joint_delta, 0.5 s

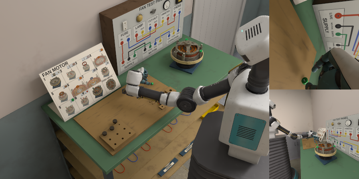R joints 43 -2 48 -55 -85 27, 564 -364 48, -46 -53 -71, 77 -63 -3, 15, tips 15 26 124, 15 69 125, 6 43 74, -10 40 66, -21 39 60. Torso joints 344. Base. Camera 48 756 1098, 35 -65 -67, -90 -44 -4

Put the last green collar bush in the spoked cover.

R516496457474495537501t500501500i500501500m500500500r500500500l500499500
